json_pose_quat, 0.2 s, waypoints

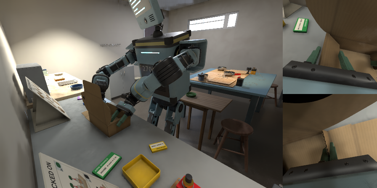R 500 -126 17, 29 0 -96, -2 -100 0, 2. L 477 77 58, 83 5 -56, 6 -100 -1, 59. Base. Camera 771 636 455, -62 -70 -36, -74 67 -4
{"right": {"position": [0.500, -0.126, 0.017], "rotation": [0.000, 0.989, -0.009, 0.145], "gripper": 0.002}, "left": {"position": [0.477, 0.077, 0.058], "rotation": [0.017, -0.883, -0.022, -0.468], "gripper": 0.059}, "base": [0.000, 0.000, 0.000]}

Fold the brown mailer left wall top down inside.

{"right": {"position": [0.500, -0.127, 0.002], "rotation": [0.003, 0.990, -0.008, 0.142], "gripper": 0.000}, "left": {"position": [0.469, 0.074, 0.067], "rotation": [0.006, -0.870, -0.046, -0.491], "gripper": 0.062}, "base": [0.000, 0.000, 0.001]}
